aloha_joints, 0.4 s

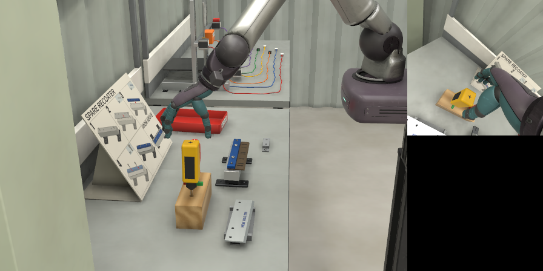R joints -22 41 22 92 111 -36 -92, 562 314 254, 0 0 -100, 100 2 0, 86, tips 15 -4 124, 21 98 125, 4 97 125, -12 98 122, -28 98 106. Torso joints 864. Base. Camera 330 1484 752, 15 -91 -39, -99 -15 -3
[-0.380, 0.717, 0.380, 1.598, 1.934, -0.626, -1.607, 0.90, 0.015, -0.004, 0.124, 0.021, 0.098, 0.125, 0.004, 0.097, 0.125, -0.012, 0.098, 0.122, -0.028, 0.098, 0.106, 0.864, 0.000, 0.000, 0.000]

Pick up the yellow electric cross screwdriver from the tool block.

[-0.395, 0.739, 0.362, 1.601, 1.905, -0.616, -1.571, 0.79, 0.015, 0.002, 0.124, 0.021, 0.092, 0.125, 0.004, 0.092, 0.125, -0.012, 0.093, 0.122, -0.028, 0.097, 0.106, 0.864, 0.000, 0.000, 0.000]
